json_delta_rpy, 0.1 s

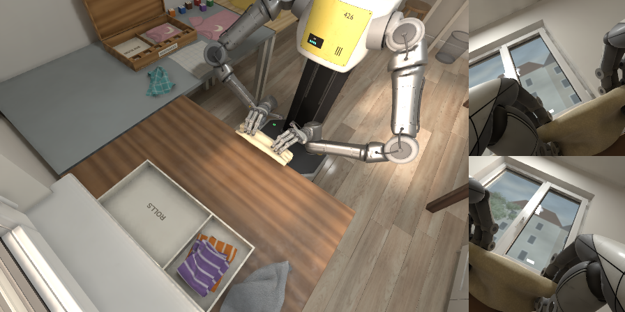R 532 -36 33, 91 24 -34, 35 0 94, 9, tips 17 40 133, 25 65 135, 6 66 135, -11 62 131. L 531 79 33, 91 -24 -34, -35 0 -94, 9, tips 17 -40 133, 25 -66 134, 6 -64 134, -11 -64 131. Base. Camera 1082 261 774, -46 -31 -83, -63 77 6

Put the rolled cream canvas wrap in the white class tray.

{"right": {"position": {"x": 1.2, "y": 0.6, "z": 2.6}, "grip": 0.00}, "left": {"position": {"x": 1.5, "y": 0.7, "z": 2.7}, "grip": 0.00, "thumb": {"thumb_x": 0.0, "thumb_y": -1.0, "thumb_z": -1.0}, "index": {"index_x": 0.0, "index_y": 0.0, "index_z": -1.0}, "middle": {"middle_x": -0.7, "middle_y": 1.0, "middle_z": 0.0}}}
